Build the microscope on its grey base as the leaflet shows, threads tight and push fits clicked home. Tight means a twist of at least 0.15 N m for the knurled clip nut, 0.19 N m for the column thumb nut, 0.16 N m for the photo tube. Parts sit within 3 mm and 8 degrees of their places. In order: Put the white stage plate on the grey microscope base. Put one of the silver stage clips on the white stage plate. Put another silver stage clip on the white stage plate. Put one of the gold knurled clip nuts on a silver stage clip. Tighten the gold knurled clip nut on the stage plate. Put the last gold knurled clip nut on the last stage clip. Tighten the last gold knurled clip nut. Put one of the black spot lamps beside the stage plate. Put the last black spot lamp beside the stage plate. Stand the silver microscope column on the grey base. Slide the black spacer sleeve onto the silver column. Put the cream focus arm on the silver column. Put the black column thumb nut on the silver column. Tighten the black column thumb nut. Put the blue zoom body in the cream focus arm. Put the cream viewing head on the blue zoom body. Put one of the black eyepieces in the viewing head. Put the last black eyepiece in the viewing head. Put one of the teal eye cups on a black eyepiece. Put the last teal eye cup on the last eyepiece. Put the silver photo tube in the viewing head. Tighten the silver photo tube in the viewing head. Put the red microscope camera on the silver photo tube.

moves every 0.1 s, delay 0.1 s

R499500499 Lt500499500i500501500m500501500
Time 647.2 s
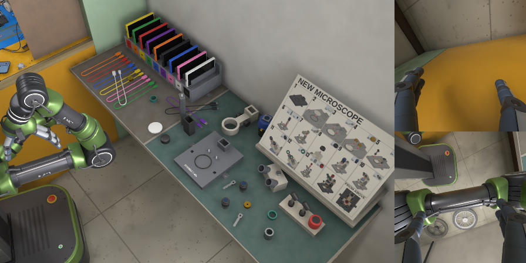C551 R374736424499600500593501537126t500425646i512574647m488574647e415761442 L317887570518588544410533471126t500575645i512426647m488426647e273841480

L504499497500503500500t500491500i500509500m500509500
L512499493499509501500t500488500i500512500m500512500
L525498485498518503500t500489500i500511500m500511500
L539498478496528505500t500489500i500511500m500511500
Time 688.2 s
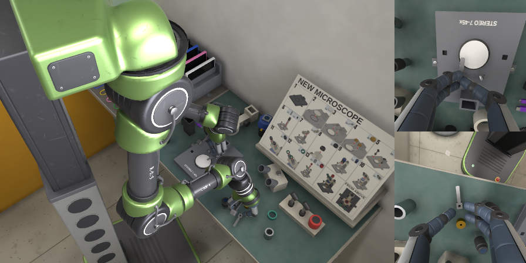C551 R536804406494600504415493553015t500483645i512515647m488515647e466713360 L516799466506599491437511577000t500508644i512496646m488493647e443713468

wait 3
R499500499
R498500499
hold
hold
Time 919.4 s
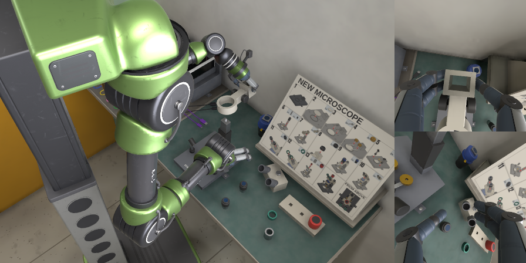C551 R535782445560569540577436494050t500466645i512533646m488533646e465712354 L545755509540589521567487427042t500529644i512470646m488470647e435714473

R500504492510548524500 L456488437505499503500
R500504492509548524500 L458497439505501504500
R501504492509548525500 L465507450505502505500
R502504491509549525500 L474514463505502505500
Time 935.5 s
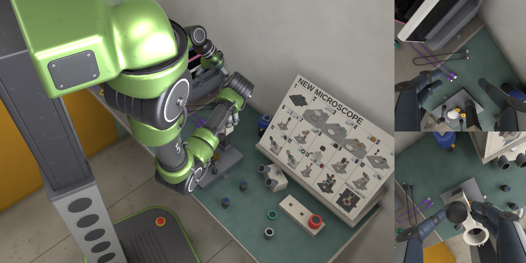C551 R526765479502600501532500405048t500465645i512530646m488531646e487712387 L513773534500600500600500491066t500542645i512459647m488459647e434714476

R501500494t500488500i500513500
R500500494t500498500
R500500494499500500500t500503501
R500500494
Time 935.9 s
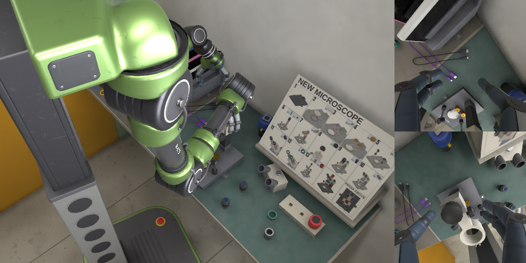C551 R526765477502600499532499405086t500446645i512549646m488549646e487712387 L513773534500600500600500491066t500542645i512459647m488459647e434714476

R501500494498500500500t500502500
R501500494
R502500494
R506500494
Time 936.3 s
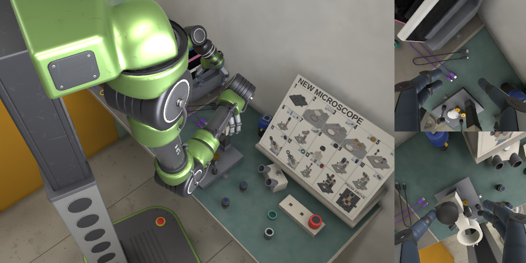C551 R527766475501600497532497405084t500448645i512550646m488550646e487713386 L513773534500600500600500491066t500542645i512459647m488459647e434714476

R512499494
R517499492
R519499490t500505501
R516500486t500507501
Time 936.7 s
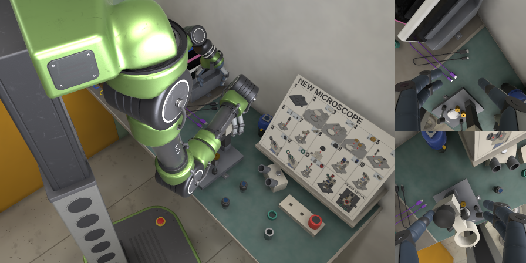C551 R530766474501600497532497405089t500444645i512550646m488550646e488712386 L513773535500600500600500491066t500542645i512459647m488459647e434714476

R511500483t500509501
R504500481t500510501
R497500481t500510501
R489500482t500509501
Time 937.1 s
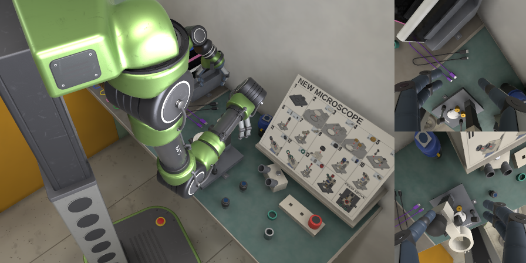C551 R535765470502600497531497405086t500446645i512550646m488550646e488713385 L513773535500600500600500491066t500542645i512459647m488459647e434714475

R483501484
R478501488
R476501493t500496500
R476501500t500492499
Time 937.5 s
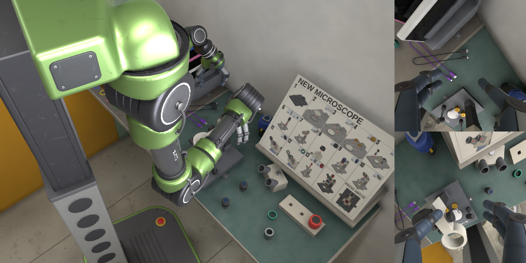C551 R532765465502600497530497405073t500459646i512550646m488550646e485714380 L513773534500600500600500491066t500542645i512459647m488459647e434714475

R478501505t500489499
R482500511t500487499
R487500515t500485499
R495499518t500485499
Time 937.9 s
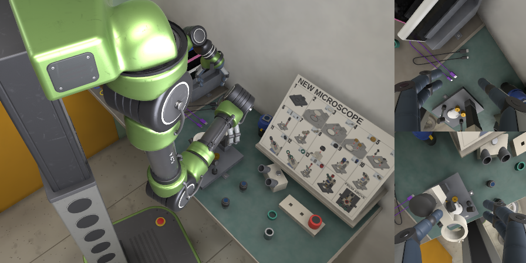C551 R524766465501600497532497405076t500457645i512550646m488550646e482714378 L513773534500600500600500491066t500542645i512459647m488459647e434714476

R502499518t500487499
R509499517t500490499
R514499514
R518499509t500499500
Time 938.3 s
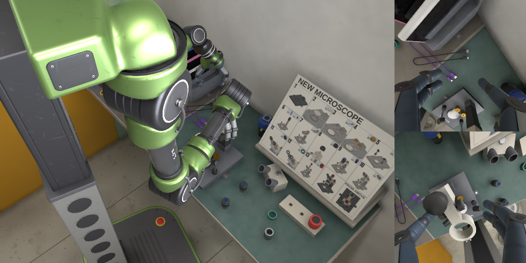C551 R523766471501600497533496406090t500442645i512550646m488550646e484713382 L513773534500600500600500491066t500542645i512459647m488459647e434714476

R520499505t500503501
R520499499t500505501
R518499495t500507501
R512499494t500509501
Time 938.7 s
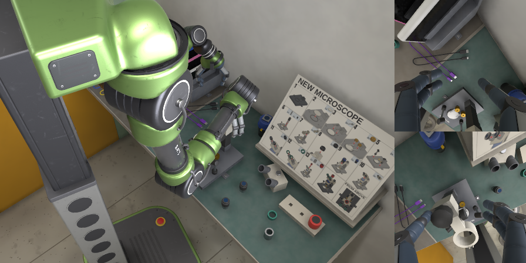C551 R531766473501600497532497405092t500440644i512550646m488550646e488712386 L513773534500600500600500491066t500542645i512459647m488459647e434714476

Rt500510501
Rt500510501
Rt500510501
Rt500510501
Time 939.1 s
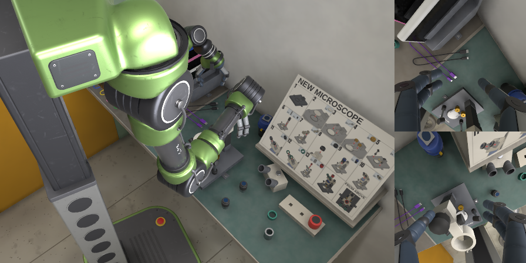C551 R534766473502600497531497405088t500444645i512550646m488550646e489712387 L513773535500600500600500491066t500542645i512459647m488459647e434714476

R498500497t500509501
Rt500509500
R500500492t500508500
R502500487
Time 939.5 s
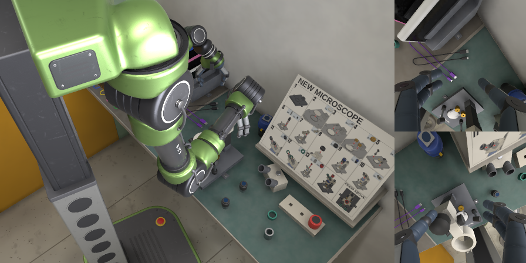C551 R534766473502600497531497405083t500449645i512550646m488550646e489712387 L513773534500600500600500491066t500542645i512459647m488459647e434714475

R500500483
R496500481
R490500482
R484501484t500501500
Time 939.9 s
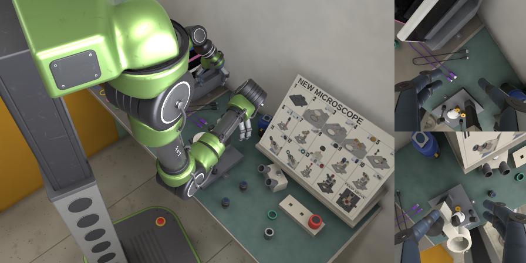C551 R535766469502600497531497405078t500454646i512550646m488550646e488713384 L513773534500600500600500491066t500542645i512459647m488459647e434714475

R479501488t500497500
R477501493t500494500
R476501499t500491500
R477501505t500488500
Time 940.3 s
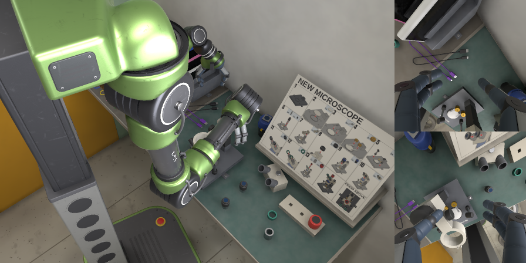C551 R530766464502600497531497405073t500459645i512550646m488550646e484714379 L513773534500600500600500491066t500542645i512459647m488459647e434714475

R481500510t500486500
R486500515t500484500
R493500518t500483499
R501500520t500485499
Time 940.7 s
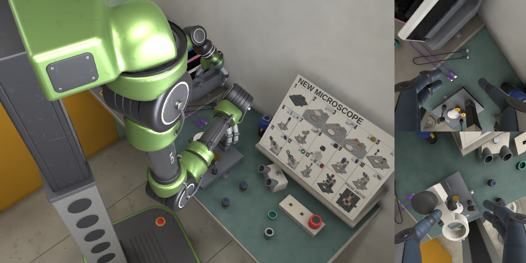C551 R523766466501600497532497405080t500452646i512550646m488550646e483714379 L513773534500600500600500491066t500542645i512459647m488459647e434714476

R508499517t500489498
R513499514t500495499
R516499509t500500499
R518499505t500503500
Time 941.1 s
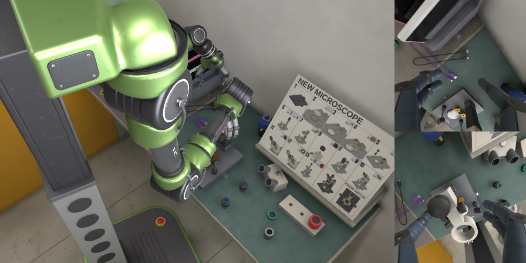C551 R525766472501600497532496405093t500439644i512550646m488550646e485713383 L513773535500600500600500491066t500542645i512459647m488459647e434714476

R519499499t500505501
R519499495t500507501
R516499490t500509501
R512500486t500510501
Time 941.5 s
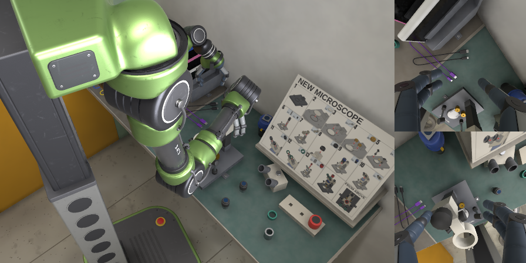C551 R531766473501600497532497405093t500440644i512550646m488550646e488712386 L513773534500600500600500491066t500542645i512459647m488459647e434714476

R505500483t500511501
R498500481t500511501
R490500481t500511501
R483500483t500508501
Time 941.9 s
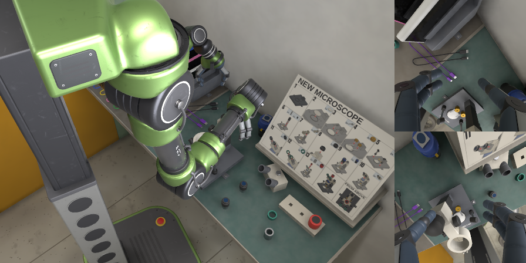C551 R535766469502600497531497405083t500450645i512550646m488550646e487713383 L514773534500600500600500491066t500542645i512459647m488459647e434714475

R478501487t500503501
R476501492t500498501
R476501499t500494500
R477500504t500491500
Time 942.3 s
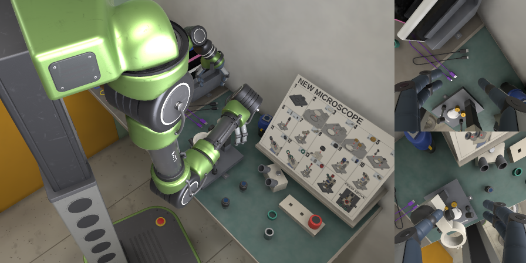C551 R530766464502600497531497405073t500460646i512550646m488550646e484714379 L513773534500600500600500491066t500542645i512459647m488459647e434714475

R481500510t500488499
R486500514t500486499
R493500517t500484499
R500499519t500484499
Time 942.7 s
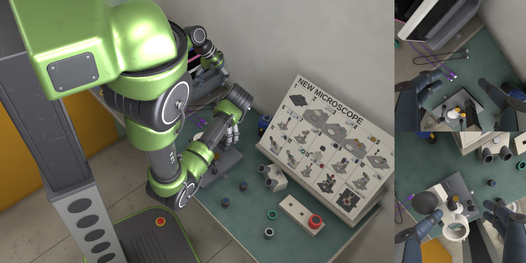C551 R523766466501600497532497405074t500458646i512550646m488550646e482714378 L513773534500600500600500491066t500542645i512459647m488459647e434714476

R509499518t500486499
R513499516
R512499512t500497499
R507499509t500502500
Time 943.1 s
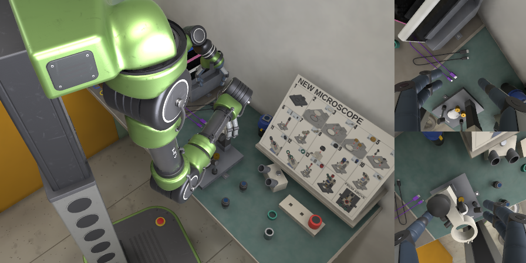C551 R525766472501600497532496405092t500440645i512550646m488550646e485713383 L513773535500600500600500491066t500542645i512459647m488459647e434714476

R503499505t500506500
R500499503t500507501
Rt500506501
Rt500505501
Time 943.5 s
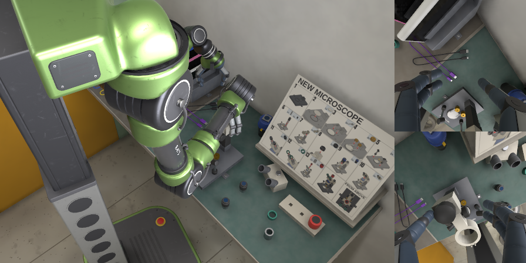C551 R527766475501600497532497405088t500444645i512550646m488550646e487713386 L513773534500600500600500491066t500542645i512459647m488459647e434714476

hold
Rt500504500
R499499500501498500500t500501500i500492500m500492500
R499498503502495501500i500488500m500487500
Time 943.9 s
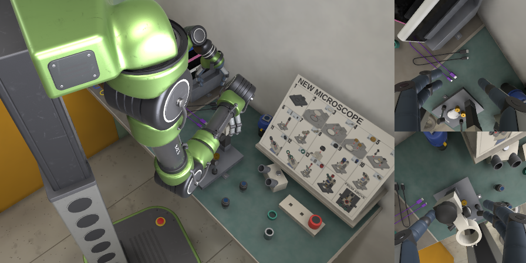C551 R527766475501600497532497405085t500447645i512549646m488549646e487713386 L513773534500600500600500491066t500542645i512459647m488459647e434714476

R499497506503489501500t500499500i500488500m500488500
R500496507503481501500i500488500m500488500
R500497506501473501500t500502500i500499500m500499500
R501498506500467500500t500510500i500497500m500497500
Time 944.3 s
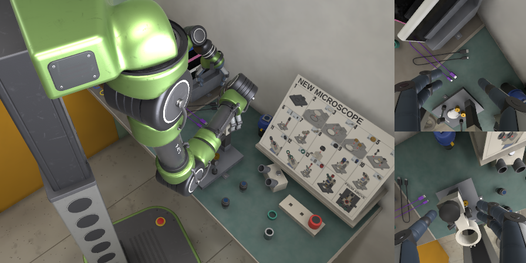C551 R527765477501600500542499409072t500447645i512537647m488536646e488712388 L513773534500600500600500491066t500542645i512459647m488459647e434714476

R500499506500462500500t500507500i500495500m500495500
R499499506500459500500t500512500i500495500m500495500
R498499505500457501500t500512500i500495500m500495500
R497499504500457500500t500512500
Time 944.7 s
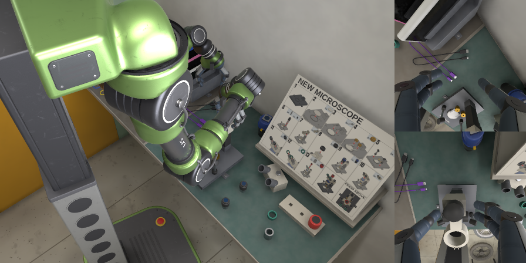C551 R527765479501600500580499440056t500458645i512532647m488531646e494709397 L513773534500600500600500491066t500542645i512459647m488459647e434714475

R496499503500460501500t500503500i500497500m500497500
R495500502500464500500t500507499i500492499m500492499
R495501501500471500500t500515496i500487497m500487497
R495501500500478500500t500517496i500487497m500488497
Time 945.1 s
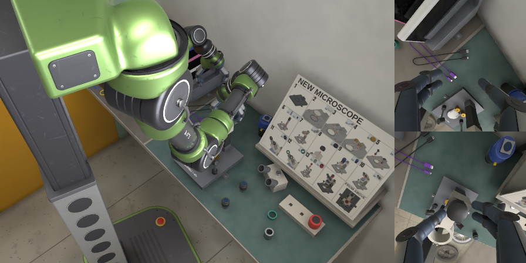C551 R526765481500600500598500478045t500466645i512528646m488527646e497707403 L513773534500600500600500491066t500542645i512459647m488459647e434714475

R495501499500486500500t500500501i500506501m500506501
Ri500508502m500508502
R498500499500497500500t500497502i500508501m500508501
Ri500504501m500504501
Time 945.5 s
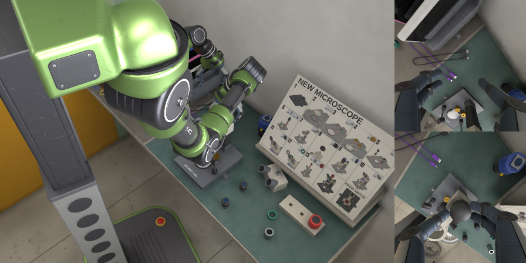C551 R524766481500600501600500498038t500471645i512527646m488527646e498705406 L513773534500600500600500491066t500542645i512459647m488459647e434714475

Ri500501500m500501500
Ri500499500m500499500
hold
hold
hold
R500500498
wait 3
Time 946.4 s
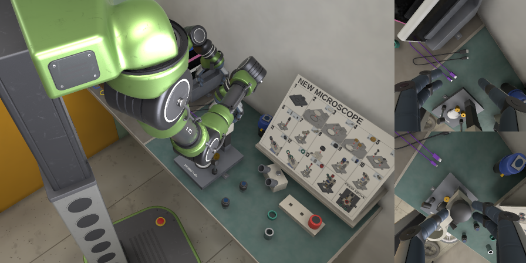C551 R525766481500600501600500499043t500469646i512530647m488530647e498705406 L513773534500600500600500491066t500542645i512459647m488459647e434714475

R499500498500501500500t500505500i500496500m500496500
R499500498500502500500t500506500i500494500m500495500
Rt500506500m500495500
R500499499500505500500t500502499i500499499m500499499
R500499499500524500500t500507498i500496499m500496499
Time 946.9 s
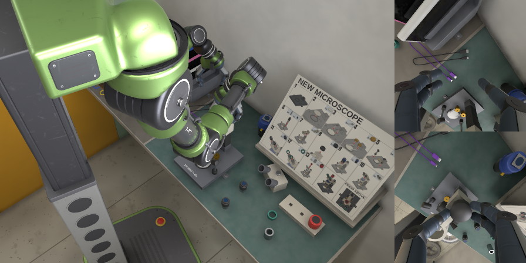C551 R524766481500600500600500498035t500474646i512526647m488526647e498705406 L513773534500600500600500491066t500542645i512459647m488459647e434714475

R500499500500546500500t500511496i500492498m500493498
R500499500500564500500t500514495i500490497m500491497
R500499499501572500500m500492498
R500499499501575500500t500514496i500490497m500492498
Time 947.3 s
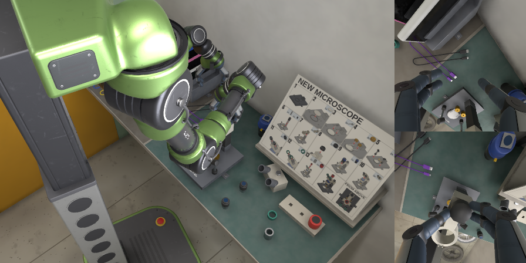C551 R524766481501600499590499456032t500475645i512524646m488524646e495708400 L513773534500600500600500491066t500542645i512459647m488459647e434714475

R501499499502575500500
R501499499502573500500
R501498499502569499500
R500498499502551499500
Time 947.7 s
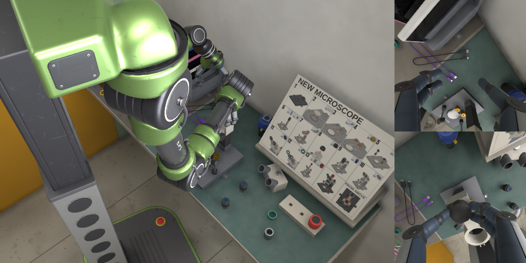C551 R525766481500600498514499401032t500475645i512524646m488524646e486712387 L513773535500600500600500491066t500542645i512459647m488459647e434714476

R500498499502529499500
hold
hold
hold
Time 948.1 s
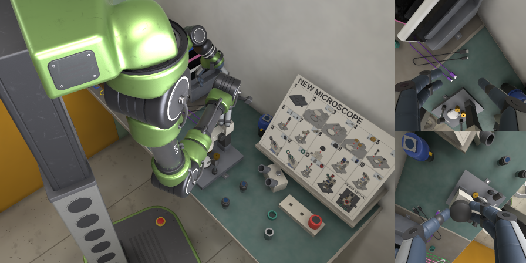C551 R525766481500600500479500402032t500475645i512524646m488524646e485713386 L513773534500600500600500491066t500542645i512459647m488459647e434714476

hold
R500498499500499500500t500508498i500494499m500495499
R500498498500494500500t500501500i500499500m500499500
R500499498500476500500t500499500i500501500m500501500
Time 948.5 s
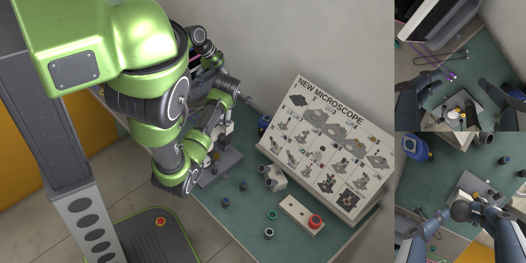C551 R525766481500600500479500402032t500475645i512525646m488524646e484713386 L513773534500600500600500491066t500542645i512459647m488459647e434714476

R500499498500455499500t500498500i500502500m500503500
R499499499500438500500
R499499499500430500500
R499499499501427500500
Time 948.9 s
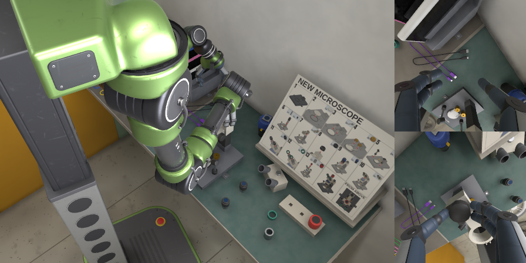C551 R525766481501600499531499405038t500471646i512526647m488527646e487712388 L513773534500600500600500491066t500542645i512459647m488459647e434714476

R499499499501426500500
R499499499500425501500t500501499
R499499499500428501500
R499498499500447502500
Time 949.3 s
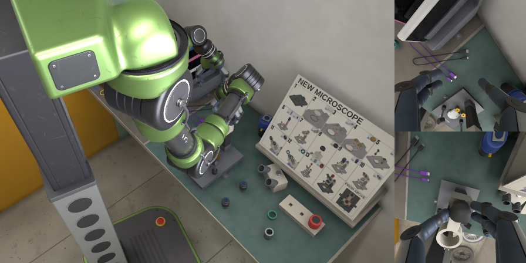C551 R525766481502600500593499463038t500472645i512527647m488527646e494709398 L513773534500600500600500491066t500542645i512459647m488459647e434714475

hold
hold
R499499499
hold
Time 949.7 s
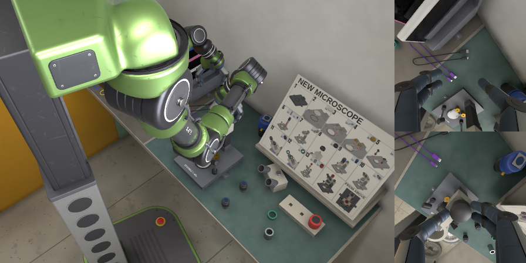C551 R525766481500600500600500497038t500472645i512527647m488527646e498705405 L513773534500600500600500491066t500542645i512459647m488459647e434714475

hold
R500499499500501499500t500504501i500495500m500496500
R500499499500502499500
Rt500499500i500499500m500499500
R499500499500505500500t500502499i500498499m500499500
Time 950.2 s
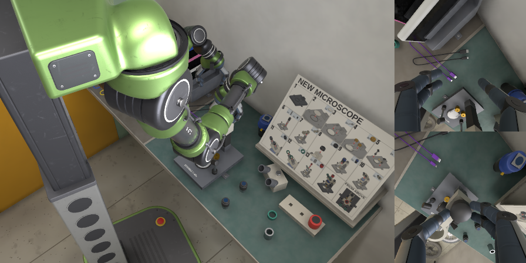C551 R525766481500600500600500496034t500473646i512525647m488525646e498705406 L513773534500600500600500491066t500542645i512459647m488459647e434714475

R500500499500524500500t500506498i500496499m500497499
R500500499500546500500t500509497i500494498m500495498
R500500499500563500500t500508498
R500499498501570500500t500508498i500494499m500494499
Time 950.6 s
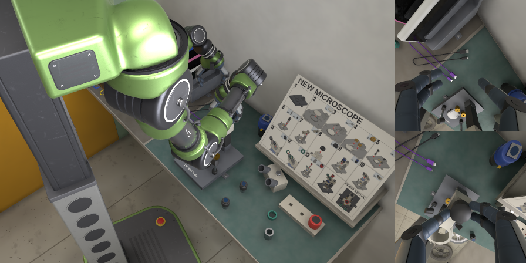C551 R525766481501600500596499473033t500474645i512524646m488525646e497707402 L513773534500600500600500491066t500542645i512459647m488459647e434714475

R500499498501573500500t500508498i500494499
R500499499501574500500
R500499499501573500500m500495499
R500499499502569499500
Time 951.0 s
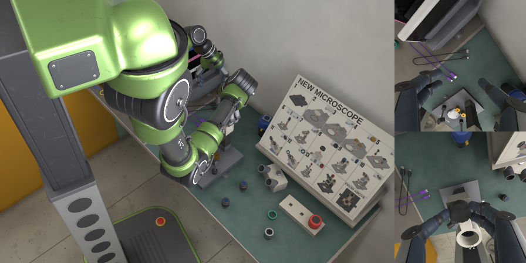C551 R525766481500600498544498410033t500474645i512524646m488524646e489711391 L513773534500600500600500491066t500542645i512459647m488459647e434714476

R499499499502551499500
R499499499502528499500
hold
hold
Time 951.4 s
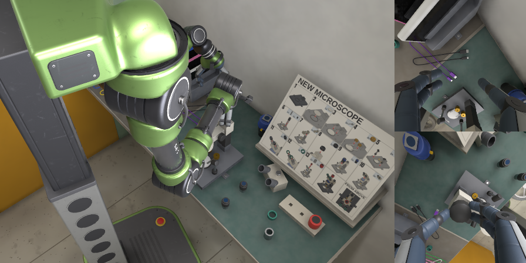C551 R525766481500600499481499402033t500474645i512524646m488524646e485713386 L513773534500600500600500491066t500542645i512459647m488459647e434714476

R500499499
hold
Rt500505499i500497499m500497499
R500499499500499500500t500501500i500499500m500499500
R499499499500490500500t500499500i500501500m500501500
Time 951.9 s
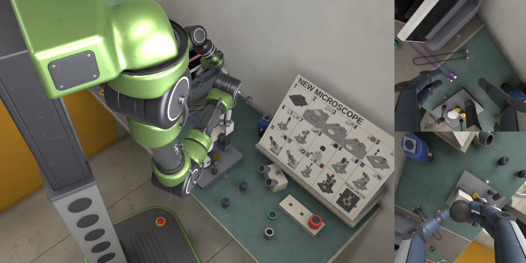C551 R525766481500600500479500402033t500474645i512524647m488524646e485713386 L513773534500600500600500491066t500542645i512459647m488459647e434714476

R499499499500470500500t500498500i500502500m500502500
R499499499500450500500
R499499499500435500500
R499499499501429500500
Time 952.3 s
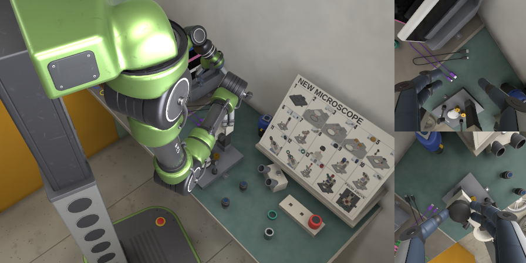C551 R525766481500600499517499401038t500471645i512526647m488526646e486712387 L513773534500600500600500491066t500542645i512459647m488459647e434714476

R500499500501426500500
R500499500501425501500
R499499500501425501500
R499498499500433501500
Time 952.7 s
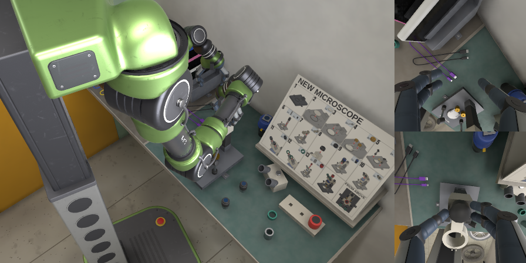C551 R525766481501600500586499449038t500471645i512526647m488526646e493709397 L513773534500600500600500491066t500542645i512459647m488459647e434714476

R498498499500455501500
Ri500502500m500501500
hold
hold
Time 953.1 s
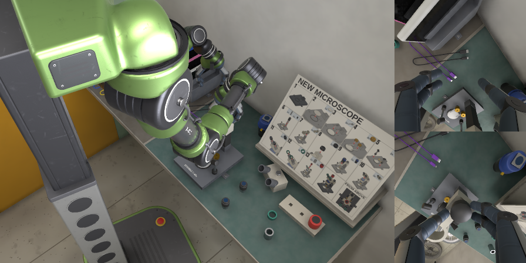C551 R524766481500600500600500497039t500471645i512527647m488527646e498705406 L513773534500600500600500491066t500542645i512459647m488459647e434714475

hold
R500500498500501500500t500501500i500498500m500499500
R500500499500502500500t500504500i500495500m500495500
Ri500495500
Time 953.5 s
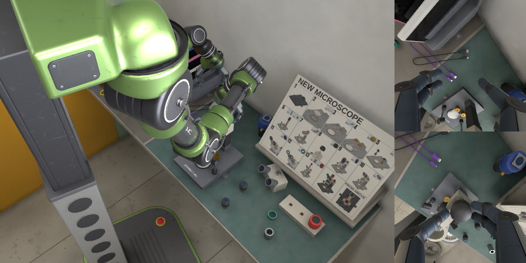C551 R524766481500600500600500497038t500472645i512527647m488527646e498705406 L513773534500600500600500491066t500542645i512459647m488459647e434714475

R500499499500505500500t500504500i500496500
R500499499500524500500t500502499i500498499m500499499
R500499499500546500500t500505499i500496499m500496499
R499499499500563500500t500508497i500494498m500494498
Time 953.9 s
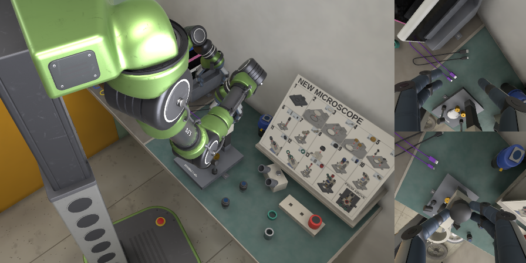C551 R525766481500600500598500481034t500473645i512524647m488525646e498706404 L513773534500600500600500491066t500542645i512459647m488459647e434714475

R499499499501571500500t500508498m500495499
R500499499501573500500t500509498m500494499
R500499499501574500500i500494499
R500499499501572500500
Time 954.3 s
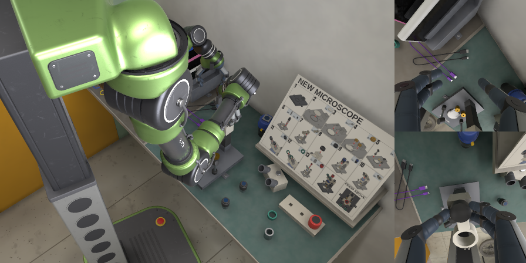C551 R525766481500600499553499415033t500474645i512524646m488523646e491711393 L513773534500600500600500491066t500542645i512459647m488459647e434714475

R500499499502569499500
R500499500502550499500
R500499500502528499500
hold
